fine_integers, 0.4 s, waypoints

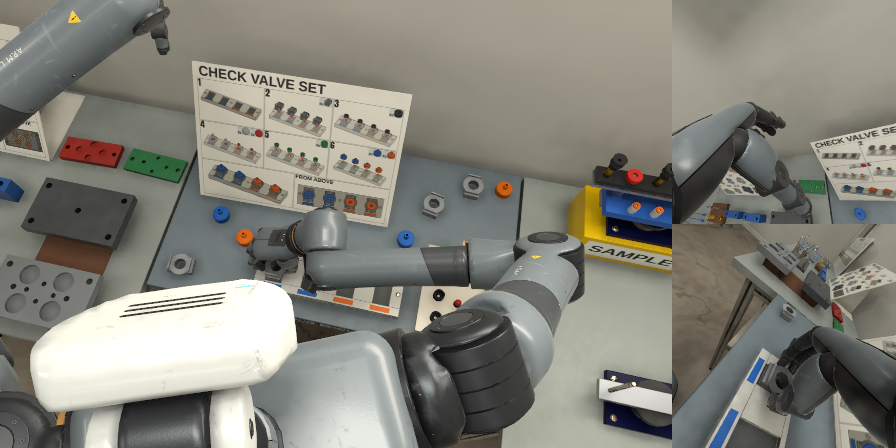R 408 -29 37, 0 0 -100, 45 89 0, 38, tips 17 18 124, 26 73 124, 6 73 125, -14 43 57. L 625 47 506, 0 0 -100, -100 0 0, 96, tips 17 13 122, 29 -106 123, 6 -107 125, -18 -107 121. Camera 24 -73 1032, 41 -9 -91, -21 -98 0
40841,-2902,3731,7283,30543,-39,3847,1680,1817,12367,2592,7312,12446,560,7317,12471,-1357,4298,5668,62476,4704,50596,-22212,22213,4,9600,1693,1265,12196,2906,-10598,12349,560,-10691,12459,-1799,-10699,12100

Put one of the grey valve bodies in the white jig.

41071,-3030,3779,7416,30516,-36,2326,1781,3009,12170,2594,6788,12367,560,6768,12300,-1348,4308,5670,62450,4736,50608,-22205,22225,4,9600,1693,1265,12196,2906,-10598,12349,560,-10691,12459,-1799,-10699,12100
